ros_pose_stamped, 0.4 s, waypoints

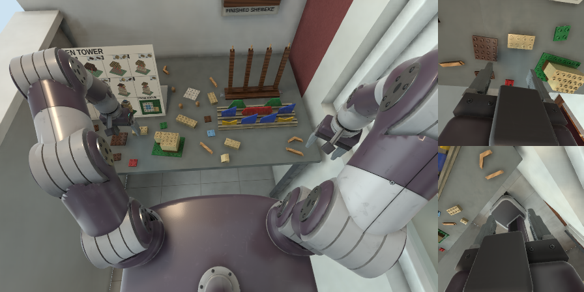R 281 -342 220, 1 0 -100, -58 -82 0, 71. L 468 336 88, 0 -1 -100, -8 -100 1, 75. Base. Camera 6 -4 789, 47 -3 -88, -6 -100 0
right_pose: {position: {x: 0.2810, y: -0.3420, z: 0.2196}, orientation: {x: -0.953, y: 0.302, z: -0.006, w: 0.000}}
right_gripper: {position: 0.0705}
left_pose: {position: {x: 0.4684, y: 0.3361, z: 0.0876}, orientation: {x: 0.999, y: -0.040, z: -0.001, w: 0.007}}
left_gripper: {position: 0.0755}
base: {forward: 0.0000, left: 0.0000, turn_left: 0.000}

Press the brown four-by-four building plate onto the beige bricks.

right_pose: {position: {x: 0.2810, y: -0.3414, z: 0.2197}, orientation: {x: -0.953, y: 0.303, z: -0.006, w: -0.001}}
left_pose: {position: {x: 0.4885, y: 0.4009, z: 0.0620}, orientation: {x: 1.000, y: -0.027, z: 0.000, w: 0.001}}
